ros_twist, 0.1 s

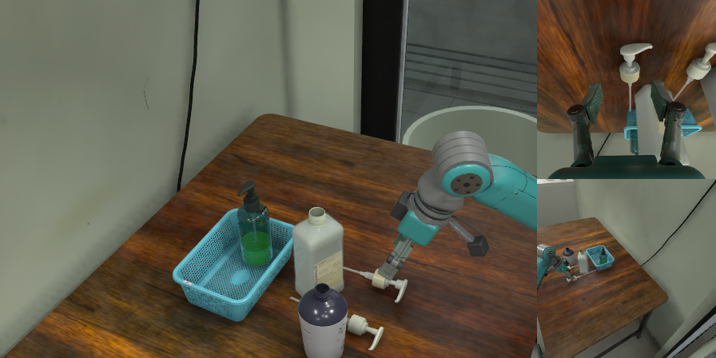R 789 278 821, 38 1 -93, -4 100 0, 63. Camera 538 1030 1576, 44 -67 -60, -86 -50 -7

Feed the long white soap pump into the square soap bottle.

twist: {linear: {x: 0.005, y: 0.009, z: -0.006}, angular: {x: 0.00, y: 0.00, z: 0.00}}
gripper: {position: 0.063}
